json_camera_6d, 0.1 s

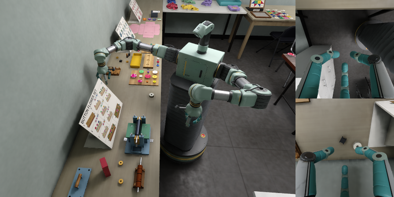R -353 -153 1451, 1 71 71, -60 57 -56, 62, tips 0 -39 147, 34 19 146, -34 20 146. L 252 137 1031, 0 71 70, -44 -63 64, 32, tips 0 24 146, 21 -12 146, -21 -12 147. Base. Camera 1056, 0 -71 -70
{"right": {"position": [-0.353, -0.153, 1.451], "rotation": [0.797, 0.423, -0.431, -0.604, 0.565, -0.562], "gripper": 0.062, "thumb": [0.000, -0.039, 0.147], "index": [0.034, 0.019, 0.146], "middle": [-0.034, 0.020, 0.146]}, "left": {"position": [0.252, 0.137, 1.031], "rotation": [-0.900, 0.305, -0.312, -0.437, -0.630, 0.642], "gripper": 0.032, "thumb": [0.000, 0.024, 0.146], "index": [0.021, -0.012, 0.146], "middle": [-0.021, -0.012, 0.147]}, "base": [0.000, 0.000, 0.000]}

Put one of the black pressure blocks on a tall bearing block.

{"right": {"position": [-0.353, -0.124, 1.480], "rotation": [0.795, 0.426, -0.431, -0.606, 0.558, -0.566], "gripper": 0.062, "thumb": [0.000, -0.039, 0.146], "index": [0.034, 0.020, 0.146], "middle": [-0.035, 0.021, 0.146]}, "left": {"position": [0.252, 0.137, 1.031], "rotation": [-0.900, 0.305, -0.312, -0.437, -0.630, 0.642], "gripper": 0.032, "thumb": [0.000, 0.025, 0.146], "index": [0.021, -0.012, 0.146], "middle": [-0.020, -0.011, 0.146]}, "base": [0.000, 0.000, 0.000]}
